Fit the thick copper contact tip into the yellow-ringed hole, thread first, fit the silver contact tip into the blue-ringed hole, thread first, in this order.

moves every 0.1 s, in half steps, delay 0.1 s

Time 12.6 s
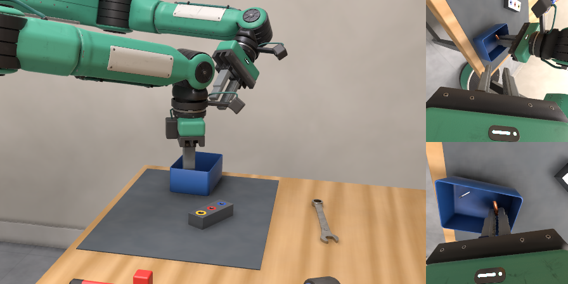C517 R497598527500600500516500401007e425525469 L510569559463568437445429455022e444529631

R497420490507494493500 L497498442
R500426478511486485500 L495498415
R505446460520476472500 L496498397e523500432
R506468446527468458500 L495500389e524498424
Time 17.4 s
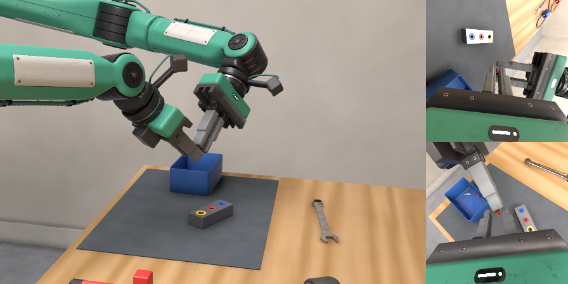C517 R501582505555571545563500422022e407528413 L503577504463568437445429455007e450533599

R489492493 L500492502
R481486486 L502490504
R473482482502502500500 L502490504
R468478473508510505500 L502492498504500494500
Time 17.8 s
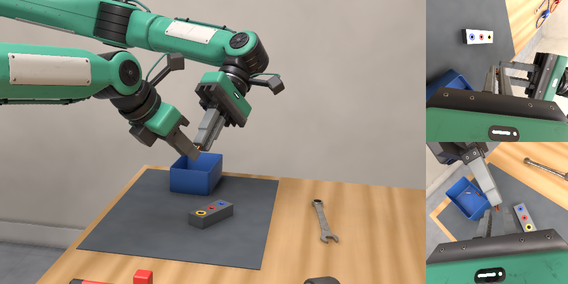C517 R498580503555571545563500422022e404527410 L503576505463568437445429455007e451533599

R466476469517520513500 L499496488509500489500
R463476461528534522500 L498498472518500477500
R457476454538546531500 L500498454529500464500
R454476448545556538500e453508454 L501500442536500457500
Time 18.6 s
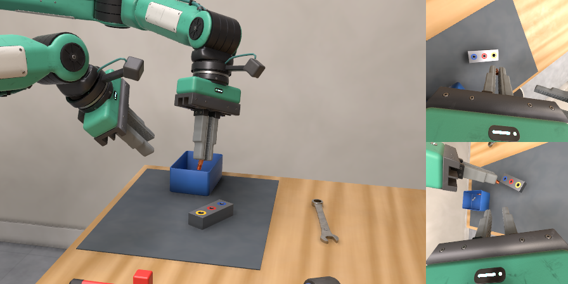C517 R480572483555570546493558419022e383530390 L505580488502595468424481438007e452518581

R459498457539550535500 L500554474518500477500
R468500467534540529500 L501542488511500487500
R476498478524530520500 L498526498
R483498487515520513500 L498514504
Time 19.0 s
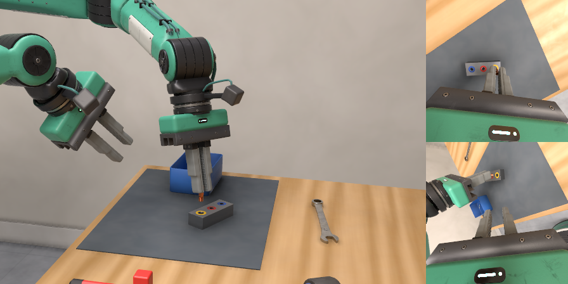C517 R473572474554570547453571447022e374533385 L505591482517597481422501437007e451519573

R491498493507510507500 L498506504
L498500504
hold
L498496502
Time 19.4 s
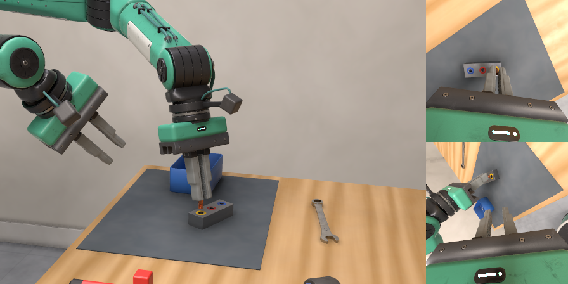C517 R471572472554570547447571454022e372533384 L505593482517597480422501437007e451520573

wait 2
R498498502
hold
L500498504
L500498506
hold
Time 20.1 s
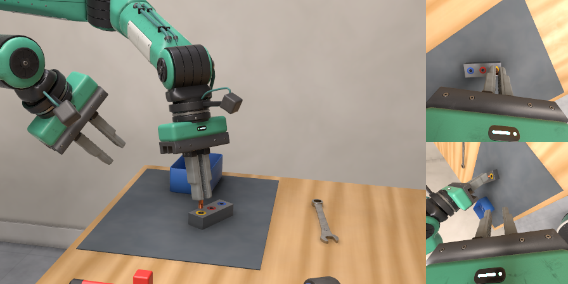C517 R471572472554570547447571454022e372533384 L505593483517597480422501437007e451520573

hold
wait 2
L498498504
L498502504
L498506504
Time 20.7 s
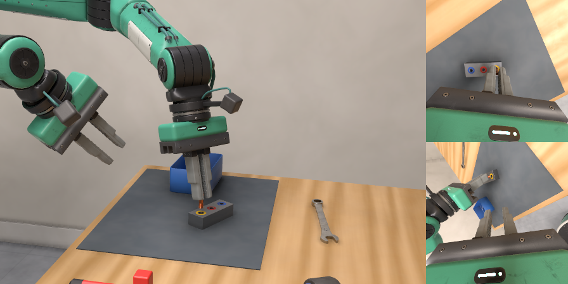C517 R471572472554570547447571454022e372533384 L505593483517597480422501437007e451520574

L498508502
L498508502
L498508502
L498508504
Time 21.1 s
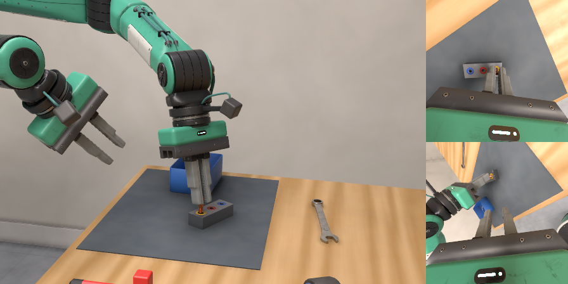C517 R471572472554570547447571454022e372533384 L505595483517597480422501437007e451522573

L498510504
L498512502
L498510502
L498508502
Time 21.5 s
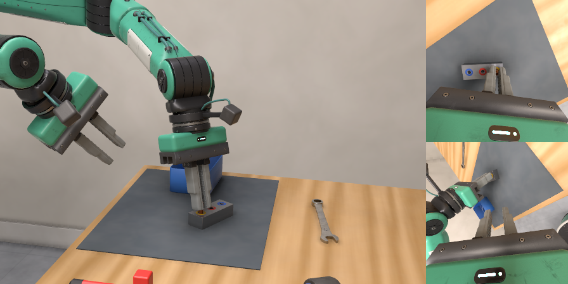C517 R471572472554570547447571454022e372533384 L505598483516597480422500437007e451523573

L498504504
hold
hold
L498500502500500502510
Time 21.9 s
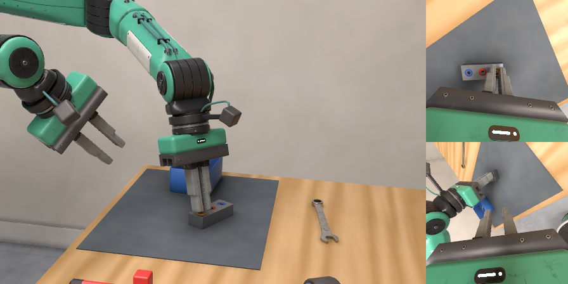C517 R471572472554570547447571454022e372533384 L505598483517597480422501437007e451523573

L498498502
L498492502
L498484504
L498468504
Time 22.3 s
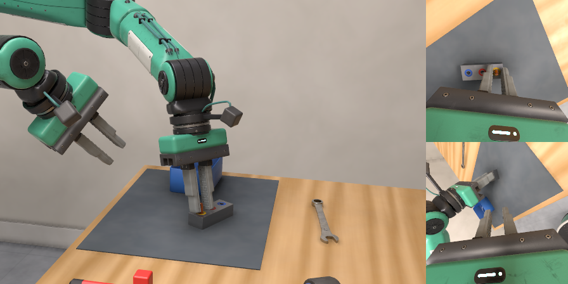C517 R471572472554570547447571454022e372533384 L505597483516597480422500437017e451523573

L498452504e502476504
L499448518502502500500e505470510
R500498506 L499452538506504500500e504470528
R503498518 L498468570510508501500e506476551
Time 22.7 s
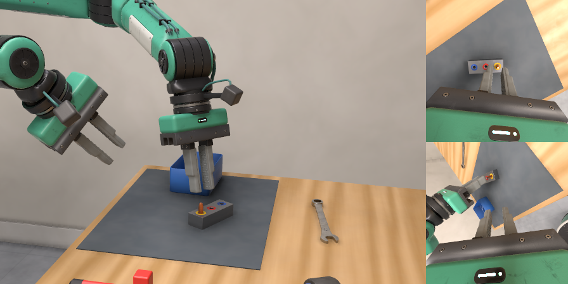C517 R471572473554570547447571454022e373533384 L505587487516597482421501438017e452517577

R509498535 L498484602512512503496e509482569
R519500562 L498502626516514503500e505488583
R527498584 L499504634518516503500e501488584
R532498597e577510560 L497510638518516505500e495492584
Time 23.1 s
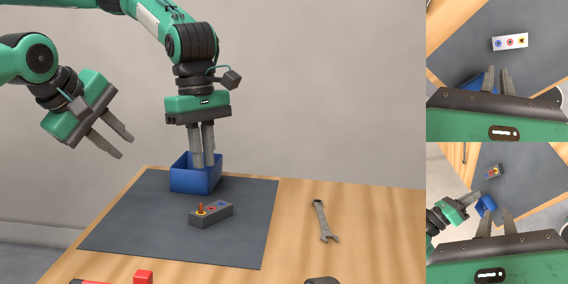C517 R475572484553571547447571454022e382535391 L505586511513599491416506447013e453512596

R532498599e577508566 L497512634517516507500e494496578
R529498591e569508566 L497510616516514505500e491498563
R524498578500502500500e558506559 L497508594514510503500e494500548
R516496555e539506543 L497506564510508503500e494502530
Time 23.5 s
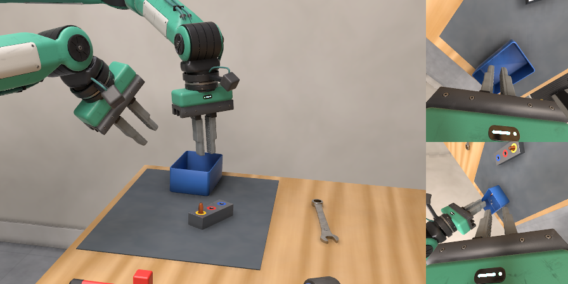C517 R482572504553571546446571454022e396536404 L505589536509600501411509456013e451511611

R509498533 L497504538506504502500
R503498514 L497502516
hold
hold
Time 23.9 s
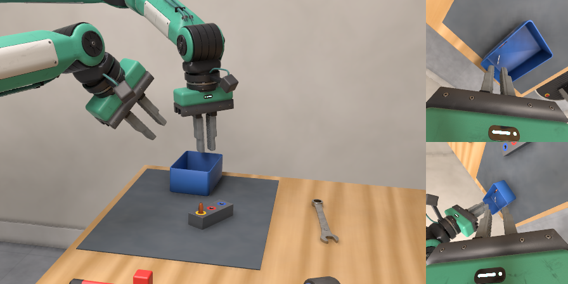C517 R484572508554571546446571454022e400537407 L505590541508600503410509458013e450511614

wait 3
R498500498 L498498496
hold
R498498498
hold
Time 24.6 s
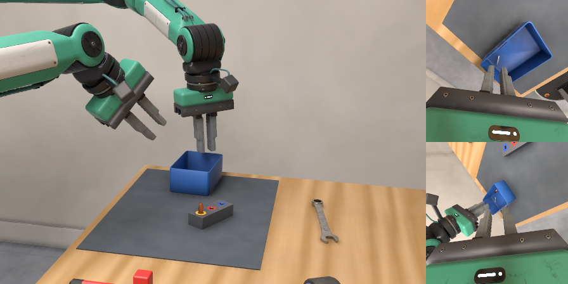C517 R484572508554571546446571454022e399537407 L505590541508600503410509458013e451511614

hold
L498504498
L498512496500498500500
L498524496
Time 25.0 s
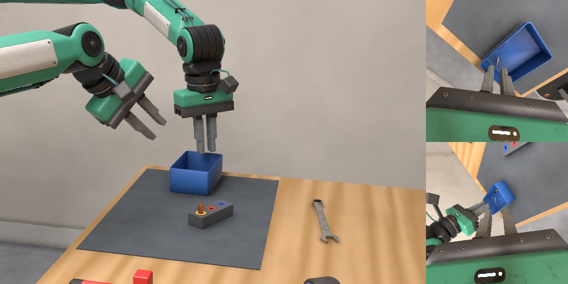C517 R484572508554571546446571454022e399537407 L505591540508600503410509457013e451512613

L500534496500498500500
L500538498
L500536500
L500528502
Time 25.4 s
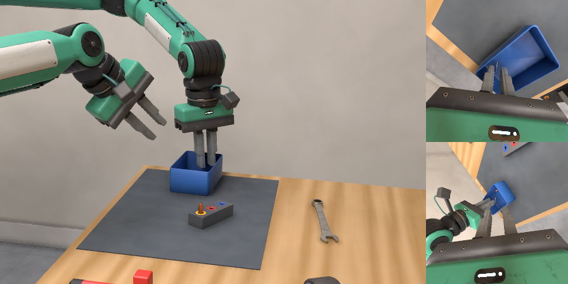C517 R484572508554571546446571454022e399537407 L505599540508600504410508457013e451516611

L500524502
L500514502e503504486
L498508500e503504488
hold
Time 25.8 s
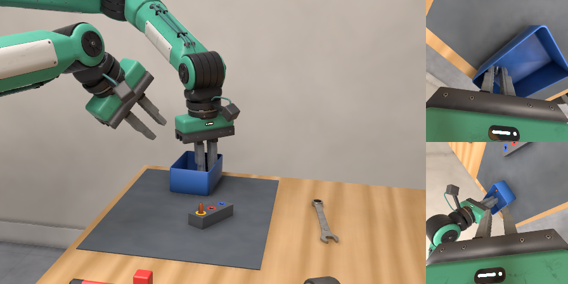C517 R484572508554571546446571454022e399537407 L506603540508600504410508457013e451518610

hold
hold
L498498502
hold
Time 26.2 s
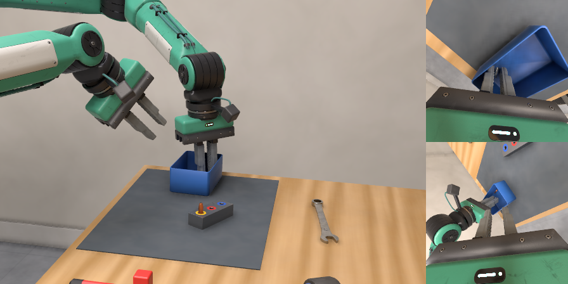C517 R484572508554571546446571454022e399537407 L506603540508600504410509457013e451518610

hold
L494498498498500504500
L491498493497500508500
L491498491495500510500
L493498491495500510500
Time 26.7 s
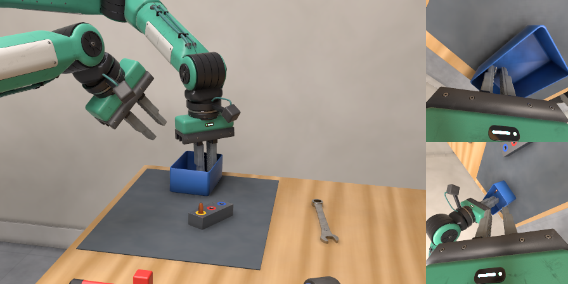C517 R484572508554571546446571454022e399537407 L505603539504600502410504457013e451519610

L497498492497500508500
L499500492
L500502496
L498502498
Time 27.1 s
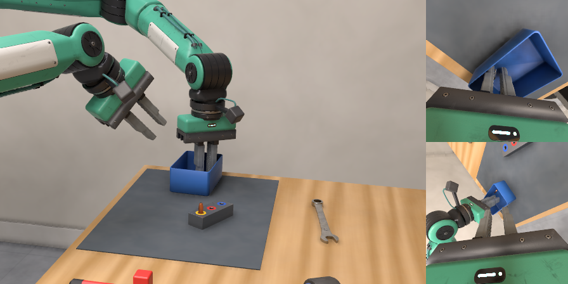C517 R484572508554571546446571454022e399537407 L505604537499600500410500457013e451520608

L498500500
hold
L498500500500500498487
hold
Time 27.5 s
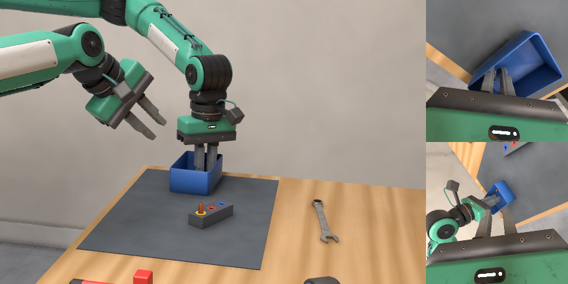C517 R484572508554571546446571454022e399537407 L505604537500600500410500457005e451520608

L498500502500500500500
hold
R498498500
hold
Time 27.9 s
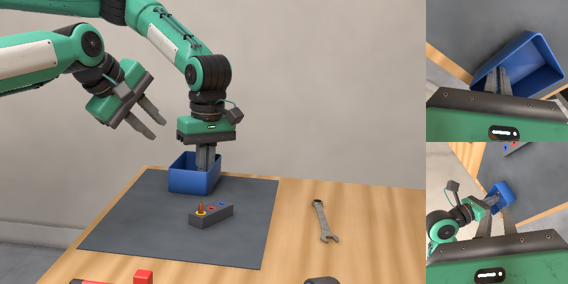C517 R484572508554571546446571454022e399537407 L505604537500600500410500457005e451520608

hold
L498486500
R498500502 L498468500
L500444500
R496502502 L498430500498500502500e502468502
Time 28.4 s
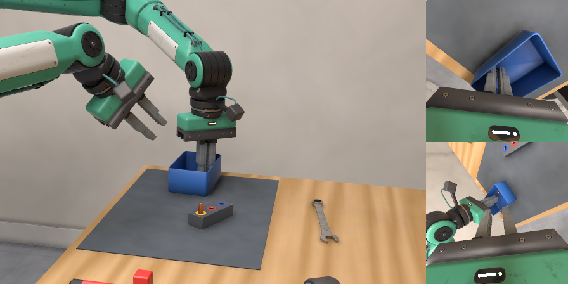C517 R484572508554571546446571454022e399537407 L505600537500600500410500457005e451518610

R498502504 L493424489493496507500e502466498
R498502504 L488430475489492515500
R500502504 L482448454478488528500
R500506504 L475468438469484542500
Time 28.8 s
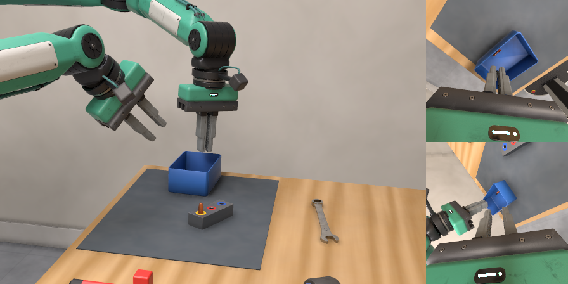C517 R484573509554571546446571454022e400538408 L503585533492599494412490453005e452513609

R503510508 L470486427464480549500
R507514511 L468496425464480551500
R509516513 L469500431468482550500e501556440
R511516511 L473500442472486544500e499550440
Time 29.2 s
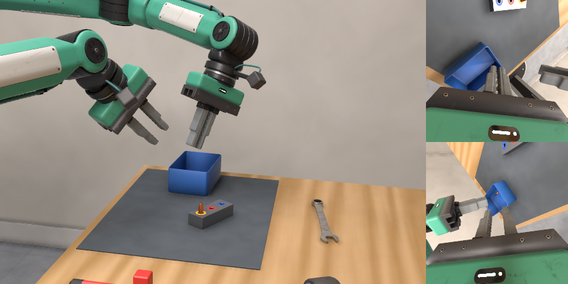C517 R485576510554571546446571454022e401539410 L497582518460586467430448450005e452525599

R507510509 L479498458482490531500e498538452
R504506506 L486500475488494519500e497524466
R500502502 L493496487e498512478
Le499506486
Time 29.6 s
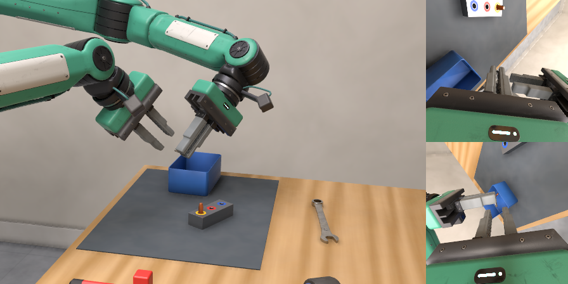C517 R487578512554571546446571454022e402540412 L494582510446571454447429454005e451530594

hold
hold
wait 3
L496498502
hold
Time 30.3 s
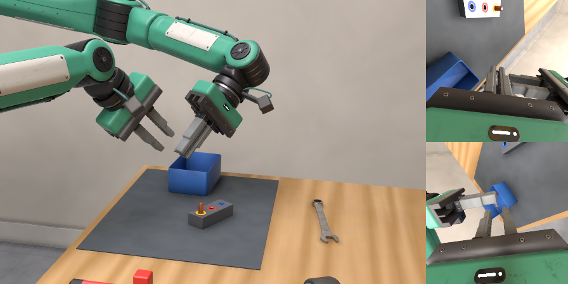C517 R487578512554571546446571454022e402540411 L494582510447571454446429454005e451530594

hold
L498498502
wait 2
R500500504500498500500
R504504506
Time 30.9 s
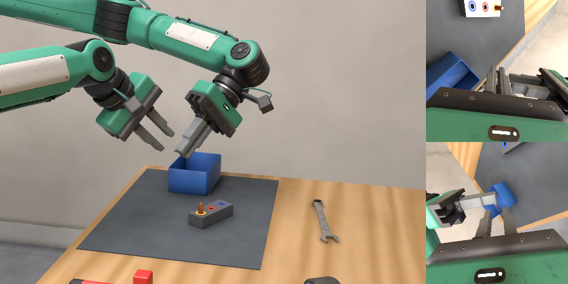C517 R487578512554571546446571454022e402540412 L494582510447571454446429454005e451530594

R509512511
R513518515500500500491
R513520515
R511516513
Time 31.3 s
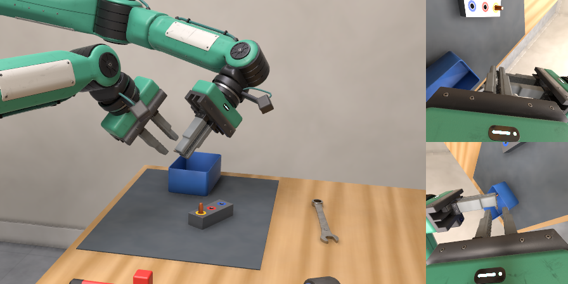C517 R489581515553571547447571453013e404542415 L494582510447571454446429454005e451530594

R507510507
R504504504
hold
hold
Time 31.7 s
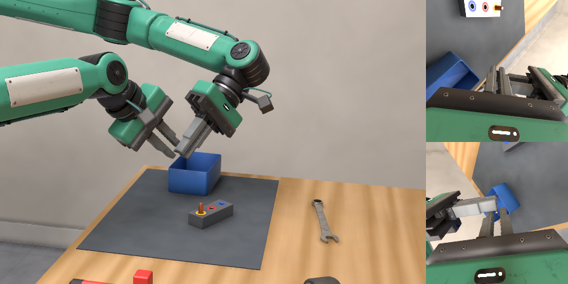C517 R491584516553571546447571453013e404543417 L494582510447571454446429454005e451530594

R496498502500500500487
hold
hold
R498498500
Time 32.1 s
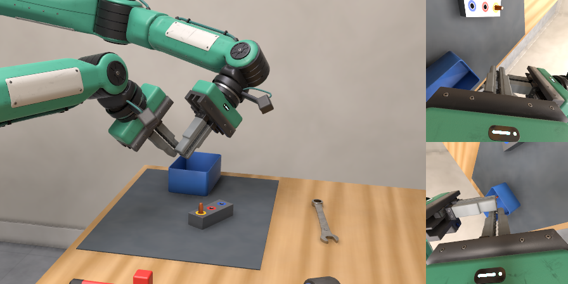C517 R491584516553571546447571453005e404543417 L494582510446571454446429454005e451530594

hold
hold
L496498500500500500517
hold
hold
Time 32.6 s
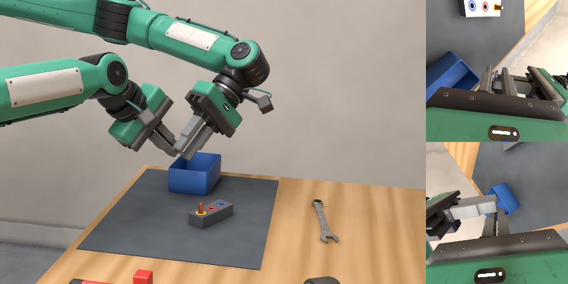C517 R491584516553571546447571453005e404543417 L494582510446571454447429454022e451530594

hold
L502494504
L507486509
R498498500498496498500 L513476515
R498498500493490493500 L516468521498498498500
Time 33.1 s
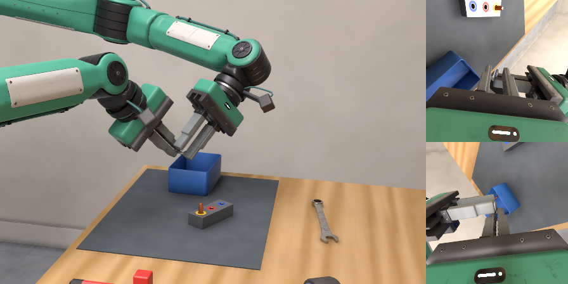C517 R491584516553571547447571453005e404543417 L496581511446571454447429454022e452529593

R498498500483478485500e508480501 L516468523496494496500
R498498502470462474500 L508476523493490493500
R498496502459446463500 L500486520489486489500
R496498502449432456500 L493494517487482487500
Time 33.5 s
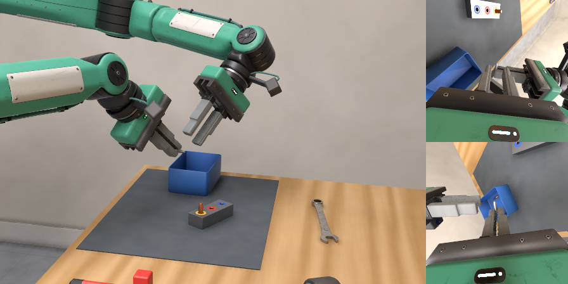C517 R491584516553571546470567432005e406537416 L499575516452571448446430454022e451527604

R496498500442424451500e516442501 L489496513487482489500
R498498500440422447500 L489496509489486491500
R498498500444428451500 L494498506492490495500
R498498500453438460500e513452509 L496498504494494498500
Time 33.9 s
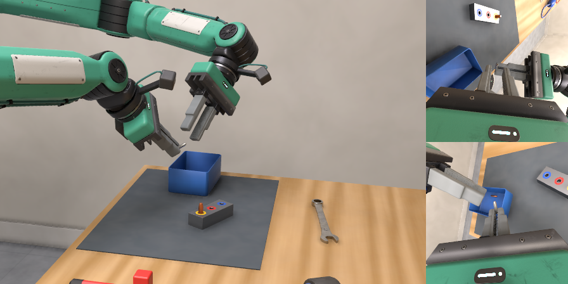C517 R491584516554571546535531412005e409526416 L497575518464569438446430454022e448530617

R498498500464452469500
R498498498478470480500
R496498500489484489500
R496498500494494496500
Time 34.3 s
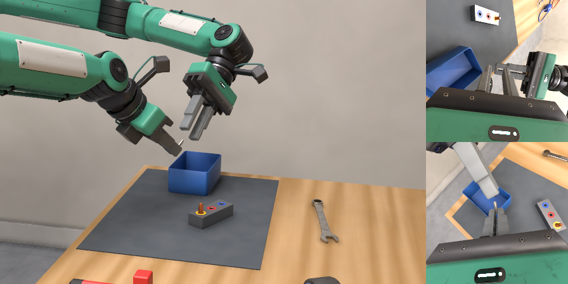C517 R492584516553571547564502424005e410520417 L497575519465568436447429454022e448530618

hold
hold
hold
L494500498e503496492
L492502497
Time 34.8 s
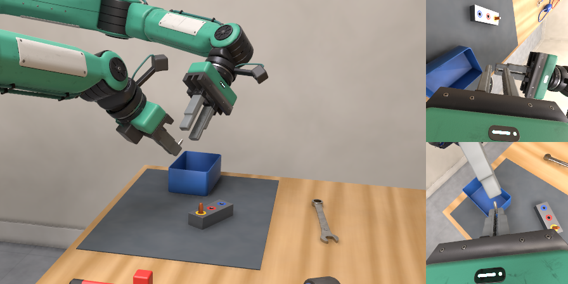C517 R491584516553571546566500424005e410520417 L497575519465568436447429454022e448530618

L488506495500500498500
L485512493500500498491
L485512491
L489510493
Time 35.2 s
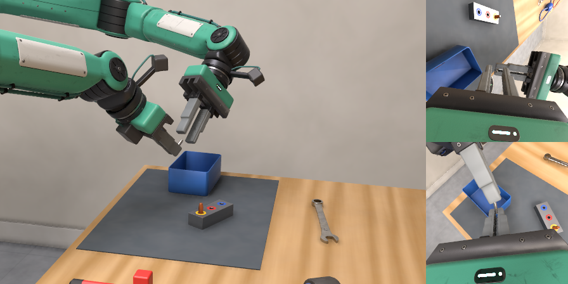C517 R491584516553571546565500424005e410520417 L494577517466568435446429454013e448530619

L491506493
L494504496
L496500498
hold
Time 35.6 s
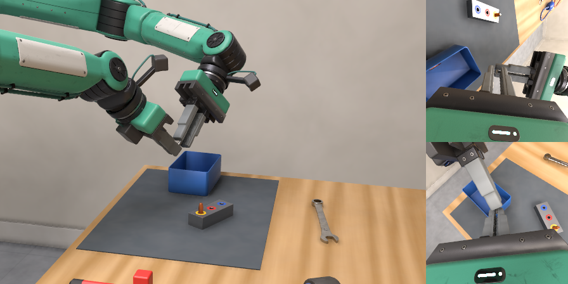C517 R491584516553571546565500424005e410520417 L493579516466568436446429454013e447531619

L498498500500500500487
L498498500
hold
hold
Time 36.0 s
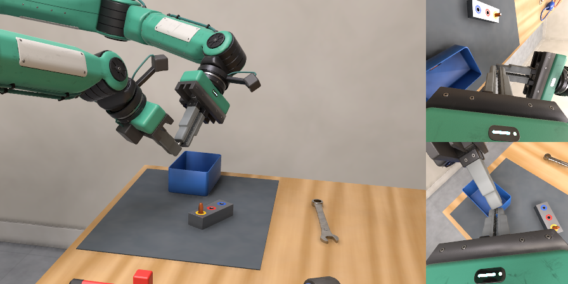C517 R491584516553571546565500424005e410520417 L493579516466568435446429454005e447531619

hold
hold
R498498500500500500517
hold
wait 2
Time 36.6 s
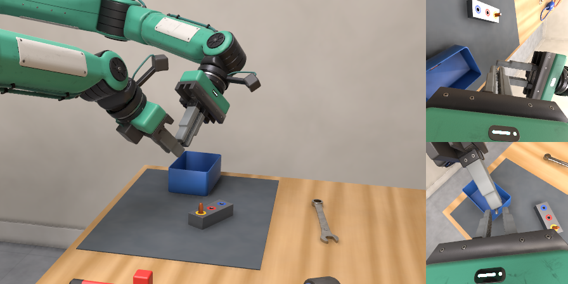C517 R491584516553571546565500424022e410520417 L493579516465568435446429454005e447531619

R494496498 L498496502
R489492491 L500494502
R481486484 L506490498504500496500
R476484476 L513490489509500489500
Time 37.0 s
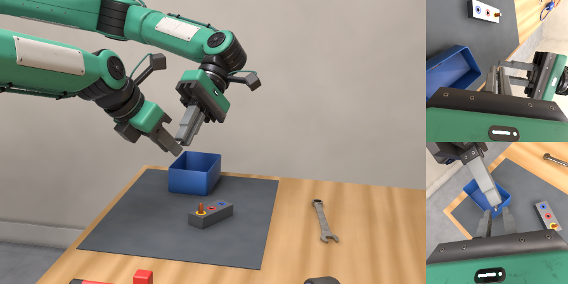C517 R490583515553571546565500424022e408519415 L494578516466569436446430453005e448530618

R471486466 L524492474518498479500
R470488449e471486460 L540496455531498466500
R471492437e465484455 L549502440540500457500
R475496432e462486453 L551510434542500451500
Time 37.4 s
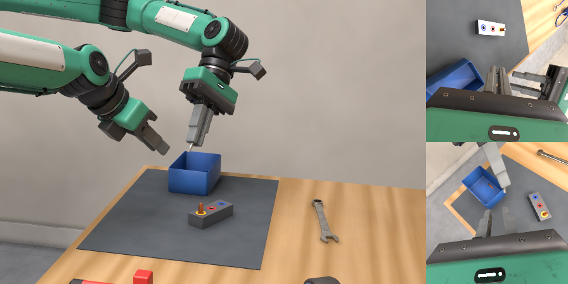C517 R484580505554571546565500424022e402516405 L502578508484586451433454442005e452521606

R479498436 L549524438540500453500e511454389
R482498448 L544540445537500459500
R489496465 L535544459531500466500
R491502485 L522550474520500476500
